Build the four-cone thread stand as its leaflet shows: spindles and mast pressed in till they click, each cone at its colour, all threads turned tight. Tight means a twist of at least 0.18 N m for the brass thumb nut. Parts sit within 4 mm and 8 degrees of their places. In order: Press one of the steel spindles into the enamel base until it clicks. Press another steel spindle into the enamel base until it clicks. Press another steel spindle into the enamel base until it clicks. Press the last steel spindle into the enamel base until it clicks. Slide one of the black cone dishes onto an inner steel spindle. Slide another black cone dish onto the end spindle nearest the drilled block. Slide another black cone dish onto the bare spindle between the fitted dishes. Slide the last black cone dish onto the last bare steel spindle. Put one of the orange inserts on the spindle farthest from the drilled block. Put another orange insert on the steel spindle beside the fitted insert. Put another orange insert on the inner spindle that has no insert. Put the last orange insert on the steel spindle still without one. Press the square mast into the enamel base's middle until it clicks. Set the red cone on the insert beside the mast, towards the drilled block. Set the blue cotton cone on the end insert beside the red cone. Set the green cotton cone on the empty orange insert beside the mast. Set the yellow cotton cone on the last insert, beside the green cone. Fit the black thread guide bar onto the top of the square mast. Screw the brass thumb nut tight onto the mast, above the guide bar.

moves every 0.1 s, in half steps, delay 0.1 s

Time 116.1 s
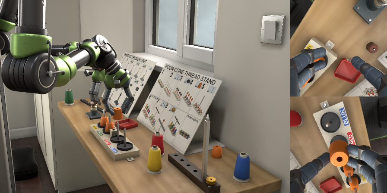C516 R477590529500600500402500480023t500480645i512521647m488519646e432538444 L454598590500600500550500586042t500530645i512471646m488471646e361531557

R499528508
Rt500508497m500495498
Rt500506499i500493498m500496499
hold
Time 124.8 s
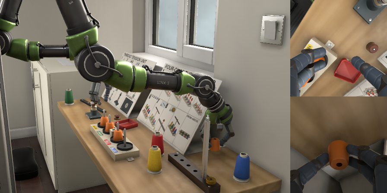C516 R562610509501597525400500505026t500477645i512520646m488520646e466535471 L454598590500600500550500586042t500530645i512471646m488471646e361531557

R400408465497484501500i500491498m500493498
R388416481497482503500t500510497i500491497
R376430497497480503500
R370446510499478504500
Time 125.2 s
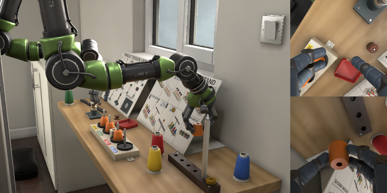C516 R544594503499597523400500495025t500478645i512520647m488520646e447540464 L454598590500600500550500586042t500530645i512471646m488471646e361531557

R363464523501478503500
R362478531501476503500
R360492537502476501500
R362502539504476501500
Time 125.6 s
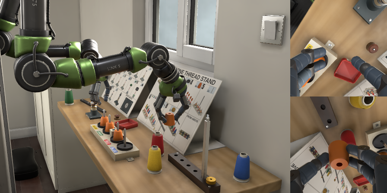C516 R520588508495597522402499481025t500478645i512520647m488520646e429540458 L454598590500600500550500586042t500530645i512471646m488471646e361531557

R362512539504474501500
R367518537504474501500
R381520527504476501500
R402522519504478499500
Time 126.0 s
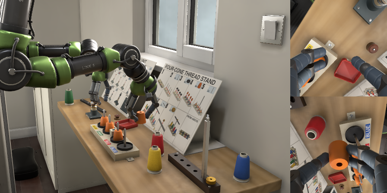C516 R496590515491597523406500466025t500478645i512520647m488520646e416536446 L454598590500600500550500586042t500530645i512471646m488471646e361531557

R437526510504484501500
R468528506
R489522502502496501500
hold
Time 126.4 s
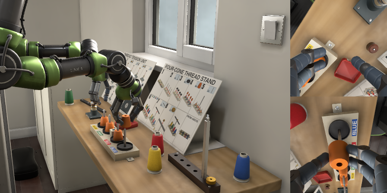C516 R485594517489597523409500458025t500478645i512520647m488520646e413533438 L454598590500600500550500586042t500530645i512471646m488471646e361531557

hold
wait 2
R499500497
R499500496
R499504496
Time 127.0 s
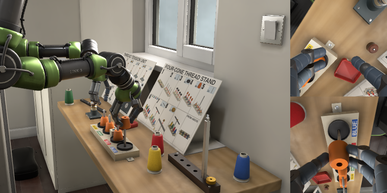C516 R485595517489597524409500458025t500478645i512520647m488520646e412533437 L454598590500600500550500586042t500530645i512471646m488471646e361531557

R499506497
R498510499
R498510499
R500510500
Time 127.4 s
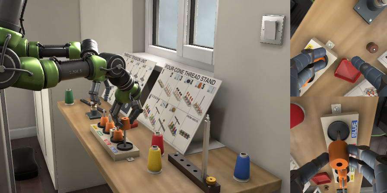C516 R485596516489597524409500458025t500478645i512520647m488520646e412533437 L454598590500600500550500586042t500530645i512471646m488471646e361531557

R500510500
R500508500
hold
hold
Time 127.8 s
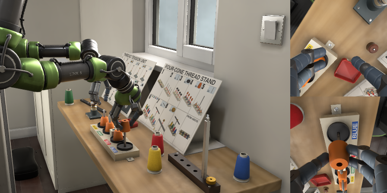C516 R485598516489597524409500458025t500478645i512520647m488520646e412533437 L454598590500600500550500586042t500530645i512471646m488471646e361531557

hold
R500516500
R500534500
R500550500
R501554498
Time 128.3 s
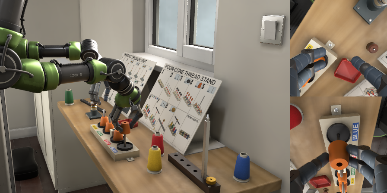C516 R485601516489597524409500458025t500478645i512520647m488520646e413533438 L454598590500600500550500586042t500530645i512471646m488471646e361531557

R501552498t500506499i500493498m500495499
R499546497
R498536499m500494498
R500528500m500495498
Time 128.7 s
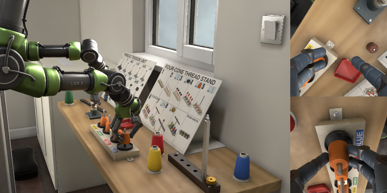C516 R485610516489597524409500458026t500477645i512520647m488520646e414534439 L454598590500600500550500586042t500530645i512471646m488471646e361531557

hold
hold
hold
Rt500505499i500495499m500496499
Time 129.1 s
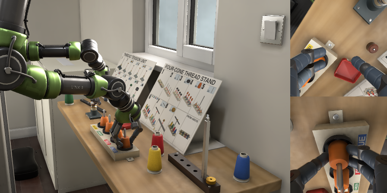C516 R485614516489597524409500458025t500477645i512520647m488520646e415534440 L454598590500600500550500586042t500530645i512471646m488471646e361531557

R500500500500498500500t500502500i500498500m500499500
Rt500499500i500501500m500501500
R500498500t500498500i500502500m500502500
R501480498496500499500t500497500i500503500m500503500
R500458494491500497500t500502500i500499500m500499500
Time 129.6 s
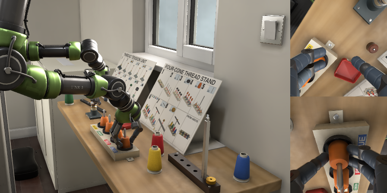C516 R485614516489597523410500457029t500476646i512522647m488521646e415534440 L454598590500600500550500586042t500530645i512471646m488471646e361531557

R507438475472502488500t500504499i500497499m500497500
R519428451454502480500t500508498i500493499m500494499
R543430430434504471500t500501500i500499500m500500501
R567438417423504467500m500502500
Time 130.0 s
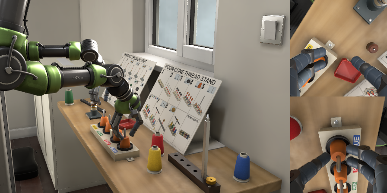C516 R486605512495599509410500457024t500479645i512520646m488519646e416534437 L454598590500600500550500586042t500530645i512471646m488471646e361531557

R590450417416506462500
R607462423414506462500m500501500
R623474432416506462500i500501500
R632484442419504466500
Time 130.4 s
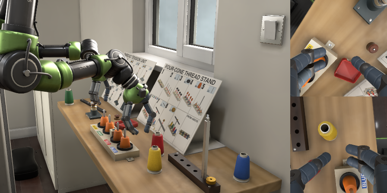C516 R501595496516591461408499460025t500478645i512520647m488521646e424537443 L454598590500600500550500586042t500530645i512471646m488471646e361531557

R638496450423504467500
R640506455426504468500
R634514455432504470500
R618520452439502475500
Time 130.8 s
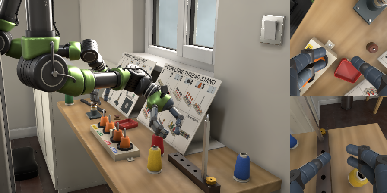C516 R525593485529558424407499464026t500478645i512521647m488521647e437540460 L454598590500600500550500586042t500530645i512471646m488471646e361531557

R585520451455500482500
R550518454474498489500
R520512467
R507506481
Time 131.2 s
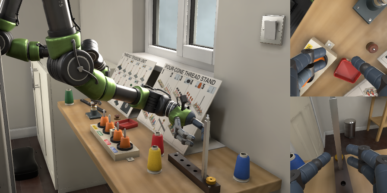C516 R543596477533529410406500466026t500478646i512521647m488521647e450539471 L454598590500600500550500586042t500530645i512471646m488471646e361531557

hold
hold
hold
R503504486
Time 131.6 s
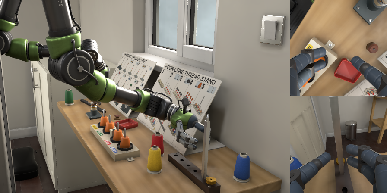C516 R544597474534528410406500465026t500478646i512521647m488521647e450539471 L454598590500600500550500586042t500530645i512471646m488471646e361531557

R507506473498502499500
R508508465
R509508467
R507506473
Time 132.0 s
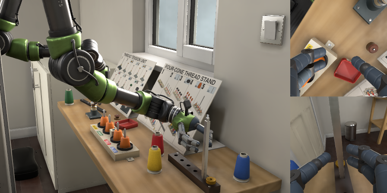C516 R545598471533527410406500466026t500478646i512521647m488521647e450539471 L454598590500600500550500586042t500530645i512471646m488471646e361531557

R505504480
hold
hold
hold
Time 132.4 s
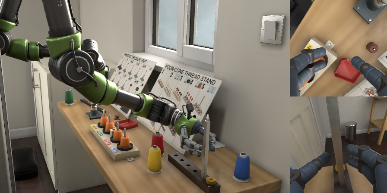C516 R546599467533527409406500466026t500478646i512521647m488521647e450539470 L454598590500600500550500586042t500530645i512471646m488471646e361531557

Rt500504500i500496500m500496500
Rt500505500i500495500m500495500
Rt500505500i500495500m500495500
Rt500505500i500495500m500495500
Rt500505500i500495500m500495500
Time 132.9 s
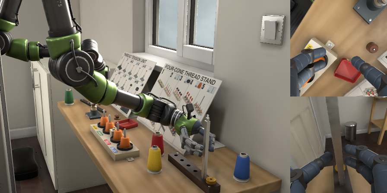C516 R546599467533527410406500466017t500482646i512517647m488517647e450539470 L454598590500600500550500586042t500530645i512471646m488471646e361531557

Rt500505500i500495500m500495500
Rt500505500i500495500m500494500
Rt500501499i500499499m500498499
Rt500508496i500494497m500494497
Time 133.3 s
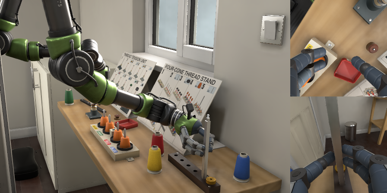C516 R546599467533527410406500466009t500486646i512513647m488513647e450539470 L454598590500600500550500586042t500530645i512471646m488471646e361531557

Rt500515493i500489495m500489495
Rt500519490i500486494m500485493
Rt500518491
Ri500486494
